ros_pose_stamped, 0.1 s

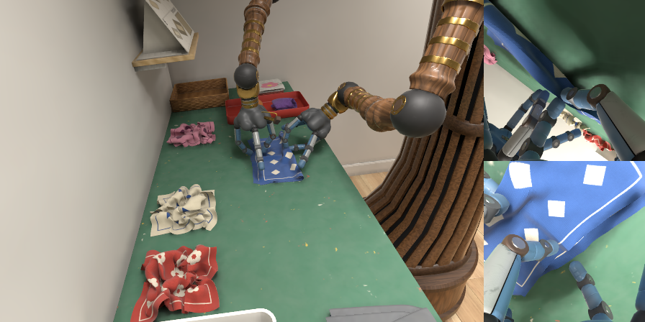R 639 7 42, -4 0 -100, 100 2 -4, 30, tips 0 -25 179, 146 0 157, 0 25 179, -146 0 157. L 519 7 36, 77 1 -64, -64 -1 -77, 0, tips 0 7 176, 146 0 157, 0 -12 174, -146 0 157. Base. Camera 706 1048 644, -1 -85 -52, -99 7 -10
right_pose: {position: {x: 0.6386, y: 0.0067, z: 0.0419}, orientation: {x: -0.701, y: -0.712, z: 0.015, w: 0.015}}
right_gripper: {position: 0.0300}
right_thumb: {thumb_x: 0.0000, thumb_y: -0.0251, thumb_z: 0.1788}
right_index: {index_x: 0.1462, index_y: 0.0001, index_z: 0.1573}
right_middle: {middle_x: 0.0000, middle_y: 0.0246, middle_z: 0.1789}
right_ring: {ring_x: -0.1457, ring_y: -0.0002, ring_z: 0.1573}
left_pose: {position: {x: 0.5192, y: 0.0073, z: 0.0365}, orientation: {x: -0.646, y: 0.636, z: -0.297, w: 0.299}}
left_gripper: {position: 0.0000}
left_thumb: {thumb_x: 0.0000, thumb_y: 0.0065, thumb_z: 0.1763}
left_index: {index_x: 0.1458, index_y: 0.0002, index_z: 0.1574}
left_middle: {middle_x: -0.0002, middle_y: -0.0118, middle_z: 0.1736}
left_ring: {ring_x: -0.1459, ring_y: -0.0001, ring_z: 0.1574}
base: {forward: 0.0000, left: 0.0000, turn_left: 0.000}

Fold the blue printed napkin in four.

right_pose: {position: {x: 0.6356, y: 0.0064, z: 0.0323}, orientation: {x: -0.701, y: -0.712, z: 0.017, w: 0.017}}
right_gripper: {position: 0.0296}
right_middle: {middle_x: 0.0000, middle_y: 0.0253, middle_z: 0.1791}
right_ring: {ring_x: -0.1456, ring_y: -0.0003, ring_z: 0.1579}
left_pose: {position: {x: 0.5178, y: 0.0069, z: 0.0379}, orientation: {x: -0.646, y: 0.637, z: -0.297, w: 0.299}}
left_gripper: {position: 0.0002}
left_thumb: {thumb_x: 0.0000, thumb_y: 0.0014, thumb_z: 0.1732}
left_index: {index_x: 0.1458, index_y: 0.0002, index_z: 0.1573}
left_middle: {middle_x: 0.0000, middle_y: -0.0024, middle_z: 0.1678}
left_ring: {ring_x: -0.1459, ring_y: -0.0001, ring_z: 0.1573}
base: {forward: 0.0000, left: 0.0001, turn_left: 0.000}
